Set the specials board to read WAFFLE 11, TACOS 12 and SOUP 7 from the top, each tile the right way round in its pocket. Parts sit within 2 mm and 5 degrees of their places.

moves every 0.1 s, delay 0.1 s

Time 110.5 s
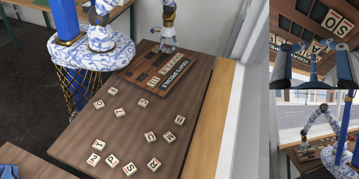C543 R548676528502599488561509579041t500474645i527513646m473513646e508548509

hold
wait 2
R502509501501499501500
R503518502501498502500
R503518501
R501512501
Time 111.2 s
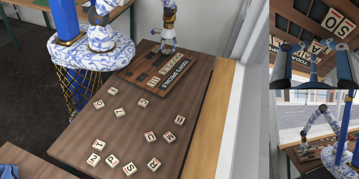C543 R549680529500599489560509580041t500474645i527513646m473513646e511551509

R499506501
hold
R500501503
R500501505501499500500
R500502503505500501500
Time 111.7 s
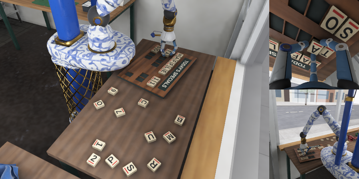C543 R549683529500599489559509580041t500474645i527512646m473512646e513553510

R500503499508500501500
R500503496508500501500t500497501i497502500m504501500
R500503497507500501500t500491501i503505500m498505500
R501502498t500487502i506507501m494507501
Ri507507501m493508501
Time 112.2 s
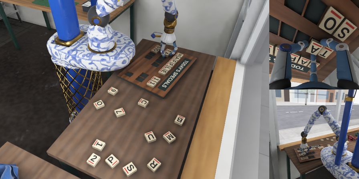C543 R549684530499600500559501581044t500471645i528513646m473513646e514554502

Ri506506501m491507502
Rt500498500m491507502
Ri504503501m492506502
Ri503502500m492506502
Rm492506502
hold
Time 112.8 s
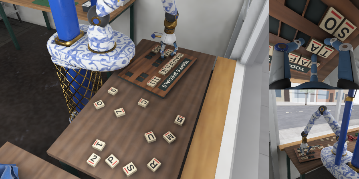C543 R549684529499600501559500581063t500461647i535521647m468519646e514554502

Ri499499500m493505502
Ri498498500
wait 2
Rm495502502
hold
R499503499
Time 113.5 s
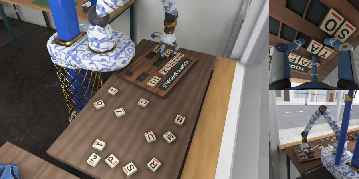C543 R549684530500600501559500581065t500461647i534520647m464522647e514553502

Rm497501501
Rm498500501
hold
Rm499499501
Rm500499501
Rm501499501
Rm501498501
Rm502498501
hold
Rm502498501
Rm503498500
hold
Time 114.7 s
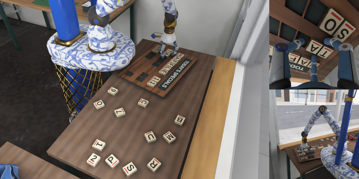C543 R549684529500600501559499581064t500461647i534520647m465520647e514553502

Rm503498500
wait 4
Rm502498501
hold
Rm502499501
hold
hold
hold
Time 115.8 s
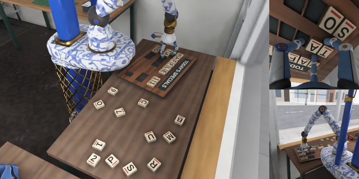C543 R549684529500600501559499581062t500461647i534520647m467519647e514553502

Rm500500501
hold
hold
Rm499501501
hold
hold
Rm498502501
hold
Rm497502501
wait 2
R498502497500499501500m497503501
R495501495499498500500t500502500i498499500m500501501
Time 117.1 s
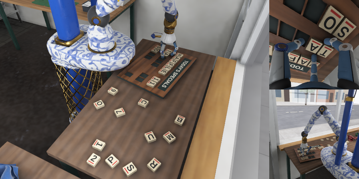C543 R549684529500600501559500581062t500461647i534520647m467519646e514553502

R495501496t500507500i494496500m506496500
R497502498t500512500i489494500m510492500
Rt500505500i495497500m505496500
R499502499t500504499i494497499m506496499
Rt500503498i493496497m506496497
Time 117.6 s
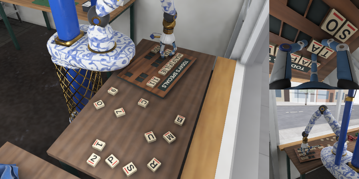C543 R548684528500600500558500582047t500470647i528516647m472516647e513552502

Rm506496498
Rt500504499i492496498m507496498
Rt500503500
hold
hold
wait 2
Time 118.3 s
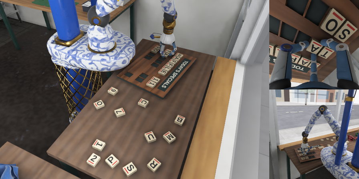C543 R548684528500600500558500582041t500475645i527514646m473514646e513553502

R499495499
R499489499
R500482500498501499500
R501480501496501499500
R503484503494502499500
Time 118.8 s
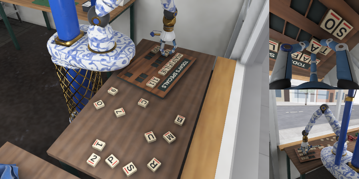C543 R548679528501600498558501581040t500475645i527513646m473513646e510550502

R504490503492502499500
R503495503493502499500
R502498502495501499500
hold
hold
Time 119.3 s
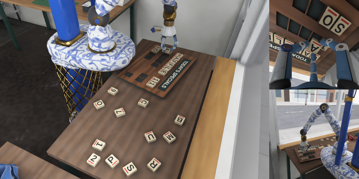C543 R549675529502599488560508579040t500475645i527513646m473513646e508548508

hold
R500500499500499500500
R501500499500497501500
hold
R500500500
hold
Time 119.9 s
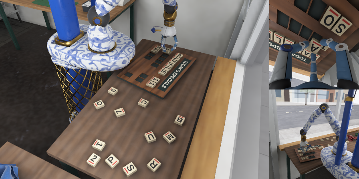C543 R549675529501599488558509581040t500475645i527513646m473513646e508548508

hold
R498510500497500502500
R495520500494499505500
R497520500
R498512500498500502500
R499505500
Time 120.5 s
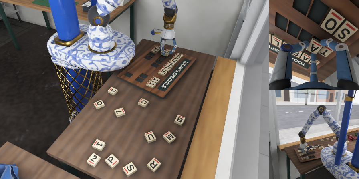C543 R548681529497598483557516581040t500475645i527513646m473513646e513553511

R500502502
R500501503
R499501504502500500500
R500501502505500501500
R500502499508500501500i495499499m506499499
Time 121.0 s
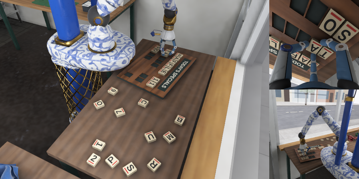C543 R548683530496598483557516580040t500475645i526513646m472513646e514554512

R500503498508500501500i499500500m503500500
R500502498507500501500i501501500m500501500
R501501498t500499500i502502500
Rt500498500i502502500m499502500
R500501500t500497500i502502500m498502500
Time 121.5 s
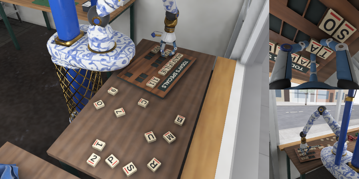C543 R548684529495600494557508582042t500475645i528513646m472512646e515554505

Rt500492500i505504500m494505500
Rt500490501i508507500m491508501
Rt500491501i509507500m490510501
Rt500494501i507507500m491509501
Ri505505500m492508501
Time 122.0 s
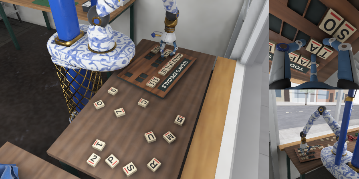C543 R548684529495600494557508582059t500464646i534519646m467517646e515554504

Ri500501500m494507501
Rt500499500i498498500
Ri497497501m496505502
Ri497498501
hold
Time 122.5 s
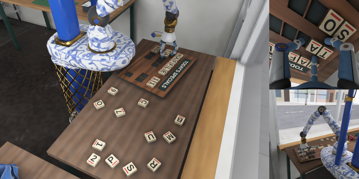C543 R548683529495600494557508582066t500461646i535520647m463522646e515554505

Rm497503502
hold
Rm498502501
R499499500
R499493500m499501501
R498485496
R496479489m504497499
R492480478501500500500m505496499
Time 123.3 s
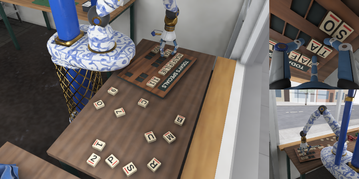C543 R548680529495600494557508582067t500461646i534520647m461524648e513552504

R488485466501499500500
R483491454501499500500
R479494444501499500500
R476495439501499499500
R476496437501499499500
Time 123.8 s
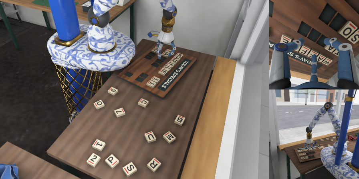C543 R540673509496600496556506583063t500461646i534520647m466520647e501544493

R476498438
R477499438500499500500
R476500438500498500500
R476501438500498499500
R477503439501499499500
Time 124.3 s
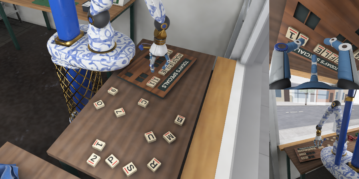C543 R528672476497600498554503584063t500461646i534520647m466520647e487540478

R477505438501499499500
R477506438
R476506439500499499500e476511468
R478506444
R482506452500499500500
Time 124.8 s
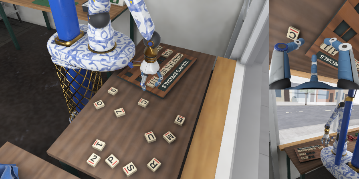C543 R515675444499600500552500585063t500461646i534520647m466520647e475544461

R487505465500499500500
R491503476
R495501487
hold
hold
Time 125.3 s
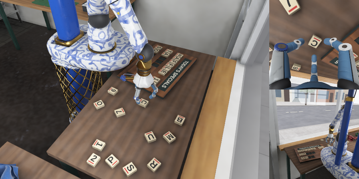C543 R508677427500600501551499586063t500461646i534520647m466520647e468549452

hold
R500501500
R500510499
R501519499500499500500
R502521499
